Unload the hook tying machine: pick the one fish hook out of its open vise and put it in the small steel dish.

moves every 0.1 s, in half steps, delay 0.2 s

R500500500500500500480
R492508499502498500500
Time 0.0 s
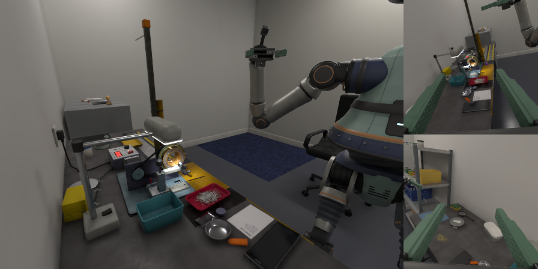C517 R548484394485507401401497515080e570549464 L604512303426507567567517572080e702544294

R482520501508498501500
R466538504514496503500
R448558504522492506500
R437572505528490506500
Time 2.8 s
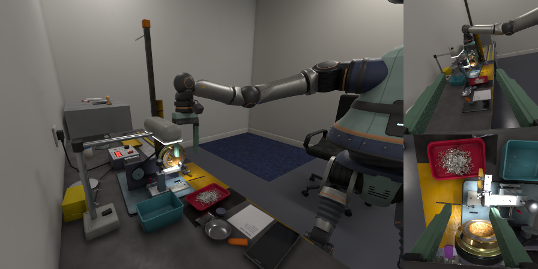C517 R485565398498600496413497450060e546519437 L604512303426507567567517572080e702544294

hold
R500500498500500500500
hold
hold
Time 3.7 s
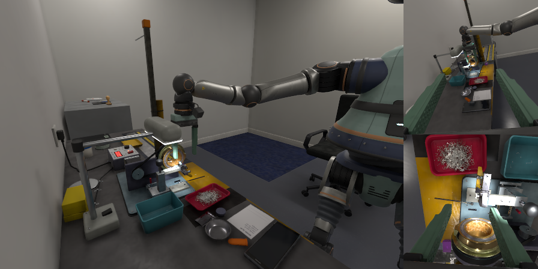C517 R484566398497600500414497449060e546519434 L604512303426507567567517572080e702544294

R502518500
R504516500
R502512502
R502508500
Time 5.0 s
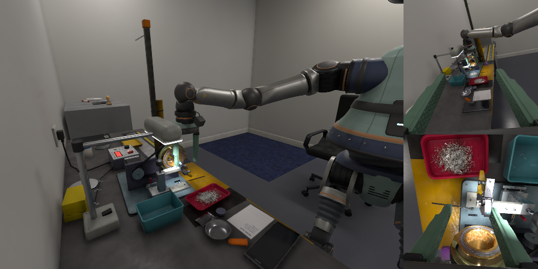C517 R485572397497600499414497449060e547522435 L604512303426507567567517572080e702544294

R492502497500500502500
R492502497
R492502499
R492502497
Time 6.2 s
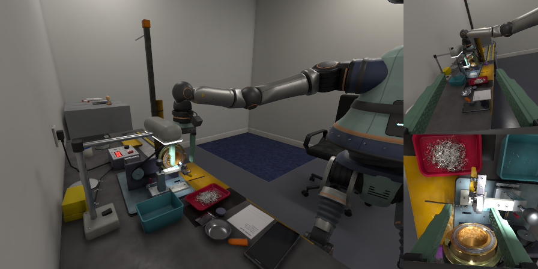C517 R481570396492600497415492448060e547521435 L604512303426507567567517572080e702544294

R486490503495494512460
R484494501495494512460
R484498499493492512467
R482500497493494512500
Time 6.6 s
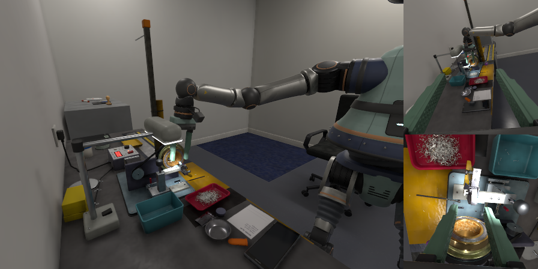C517 R478568397483598492419482444032e547522440 L604512303426507567567517572080e702544294

R484502495495494510500
R486504493495494510500
R486504493493494510500
R490506495495496508500
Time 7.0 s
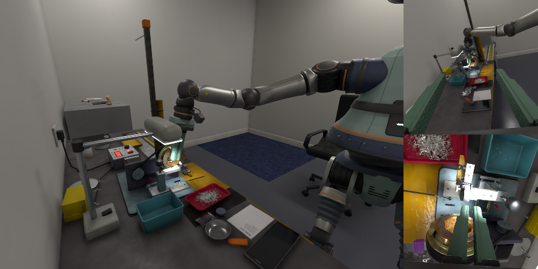C517 R475568396476596487424473441006e548523443 L604512303426507567567517572080e702544294

R494506496498496506500
R498504498498498504500
hold
hold
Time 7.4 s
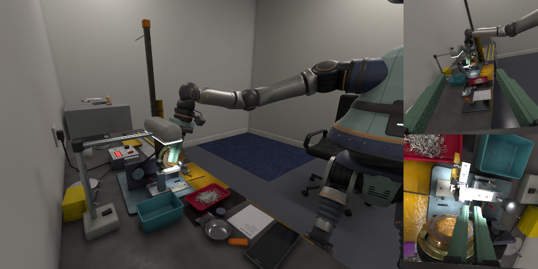C517 R473570395472595483427468440006e548524445 L604512303426507567567517572080e702544294

hold
R502496500502502498500
R504492500502502496517
R508490503505504492500
R512492507505506490531
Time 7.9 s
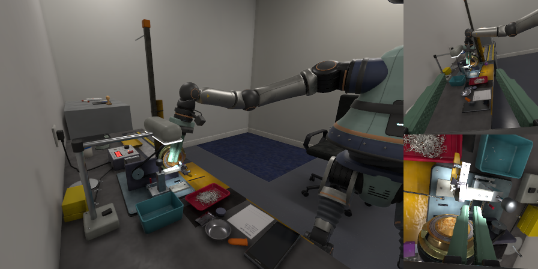C517 R474569395473595484426469440009e548523444 L604512303426507567567517572080e702544294

R514492507505506488500
R516492505507506488533
R516494503507506488500
R518498501505506488500
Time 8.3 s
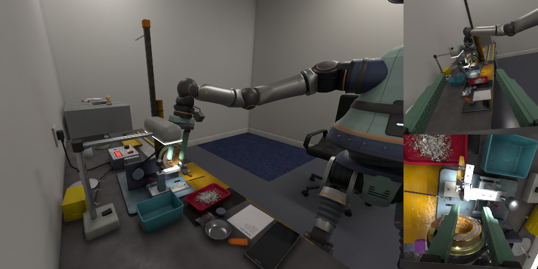C517 R477567396480597489421478443045e547521441 L604512303426507567567517572080e702544294

R516500501505506490500
R516500499507506488500
R516500501509506485500
R516500505509506481500
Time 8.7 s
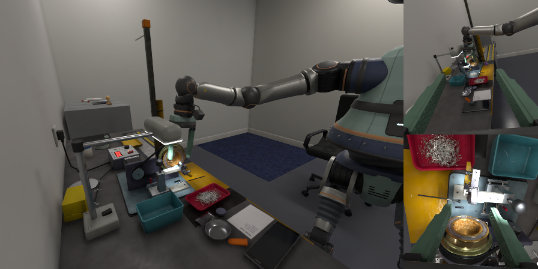C517 R480566396488599495417487446060e547520438 L604512303426507567567517572080e702544294

R514500507507504486500
R510500505
hold
hold
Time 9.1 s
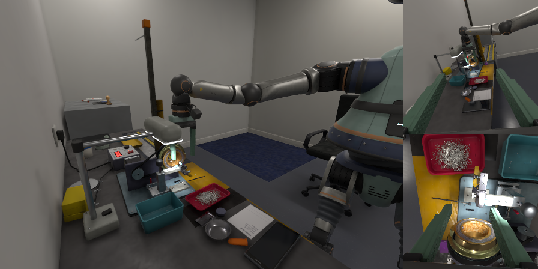C517 R483566398497600500415498448060e546517433 L604512303426507567567517572080e702544294

hold
R500506500498502504500
R502512500495502508500e506526523
R502518500495500510500e510530529
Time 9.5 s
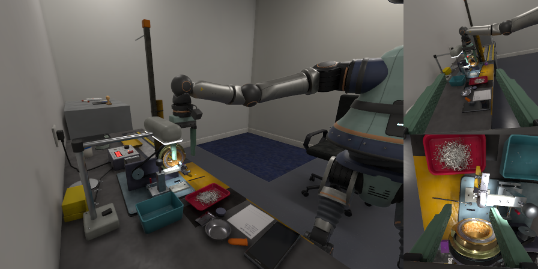C517 R483567398496600499414496449060e546518434 L604512303426507567567517572080e702544294

R502520500493500512500
R504518502493500510500
R504512502495500508500
R502506500
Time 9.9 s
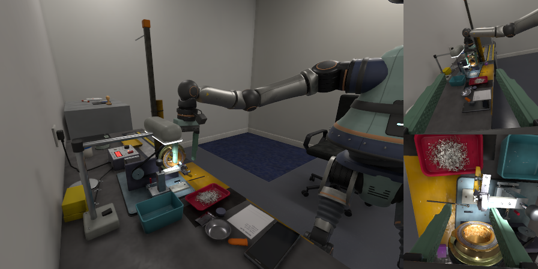C517 R484571398489599495415488449060e548524442 L604512303426507567567517572080e702544294

hold
hold
R500502500
R502504500
R502506500
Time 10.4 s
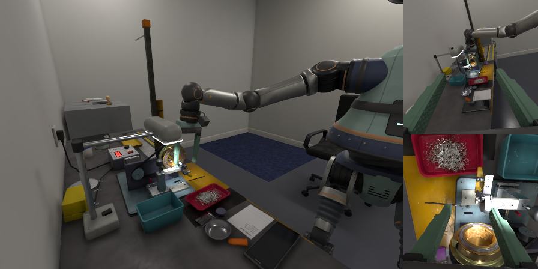C517 R484572398487599494415485449060e549525444 L604512303426507567567517572080e702544294

R500506500
hold
hold
R498506500495500510500
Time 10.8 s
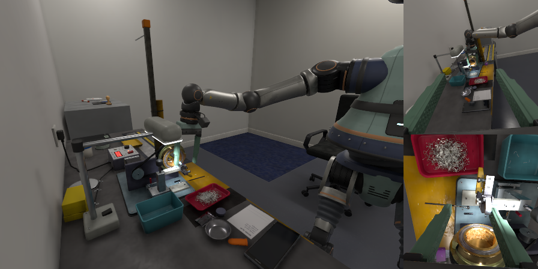C517 R484573398487599494415485449060e549525444 L604512303426507567567517572080e702544294

R496508498489500519500
R496510500486500523500
R496508500488500521500
R498504500493500514500
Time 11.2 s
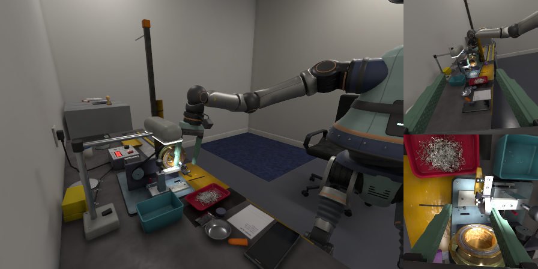C517 R484574397473595485418469451060e552528452 L604512303426507567567517572080e702544294

R498498500
hold
hold
hold
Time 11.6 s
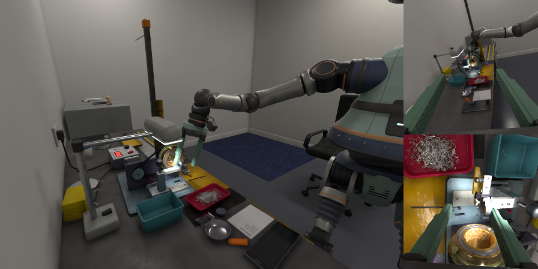C517 R483574397469594483420465452060e553528456 L604512303426507567567517572080e702544294

R502498500502500494500
R504498498505500490500
R504500498505500492500
R502504500
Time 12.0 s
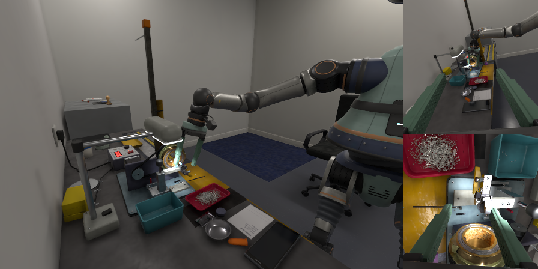C517 R484574397474595485418470451060e552528454 L604512303426507567567517572080e702544294

hold
R500502500500500502500
R498504500495500510500
R496508500489500517500
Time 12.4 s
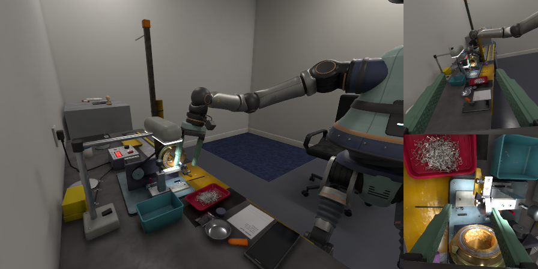C517 R484574397474595486418470451060e552528453 L604512303426507567567517572080e702544294

R494508500486500521500
R494508498486502521500
R494506498489504515500
R496504498494506506500
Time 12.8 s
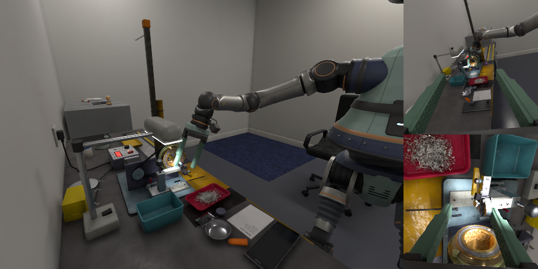C517 R483575396458588476424452455060e556528463 L604512303426507567567517572080e702544294

R494504498496506500500
R496504498498506498500
hold
R498502500500502500500
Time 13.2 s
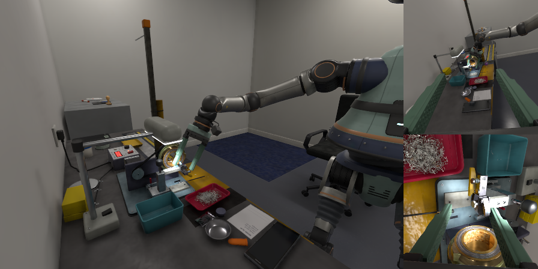C517 R482576396457587475423450460060e556529464 L604512303426507567567517572080e702544294

hold
hold
hold
hold
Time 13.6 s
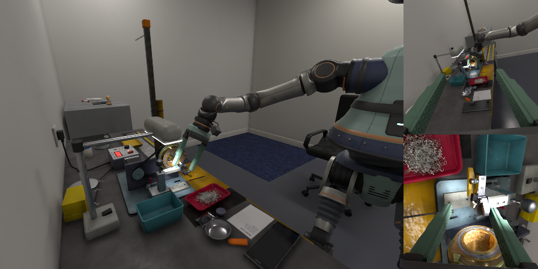C517 R482576396456586475423450460060e556529464 L604512303426507567567517572080e702544294

R498502500
hold
R496502500
R496502500
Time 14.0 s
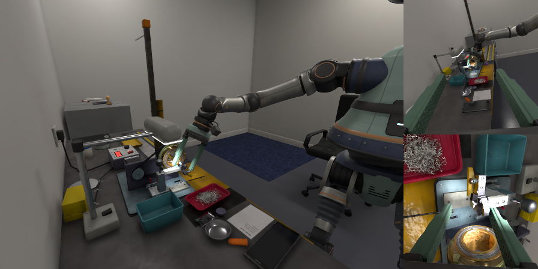C517 R482576396456586475423450460060e556529464 L604512303426507567567517572080e702544294

R496502500
hold
R498498498
R500494500
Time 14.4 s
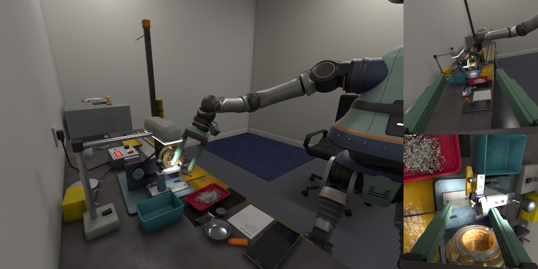C517 R481576396456586475423450460060e556529463 L604512303426507567567517572080e702544294

R498490504500498498500
R493490510502498498460
R487490513504494496460
R483490513506492494460
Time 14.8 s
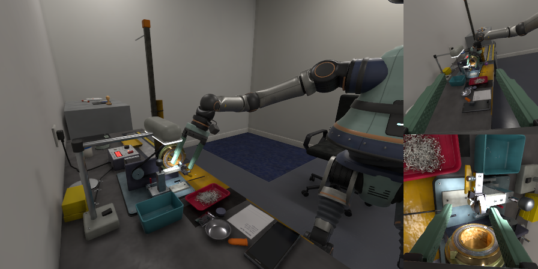C517 R481574397457587476423451459057e556528463 L604512303426507567567517572080e702544294

R482486503509490493460
R480484493511488491468
R481484489511488491500
R485488489511488493500
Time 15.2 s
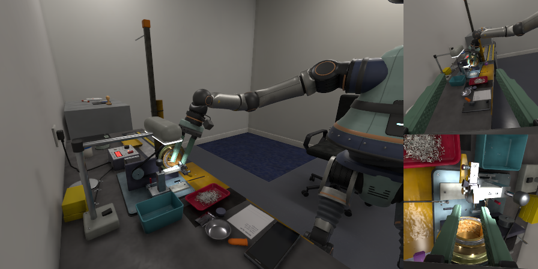C517 R476571398464591478424458451021e552527456 L604512303426507567567517572080e702544294

R489494489508490495500
R493498487506492494500
R497502492506494496500
R498504494504496498500
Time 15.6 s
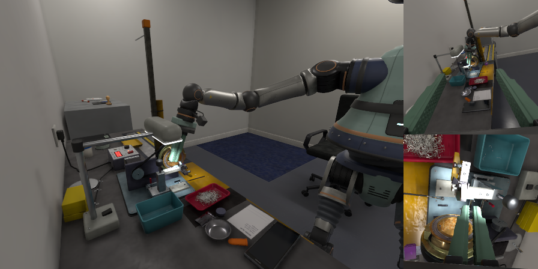C517 R474569395471594482426466442005e549525446 L604512303426507567567517572080e702544294

R500504496502498498500
hold
hold
R498498500498488504500
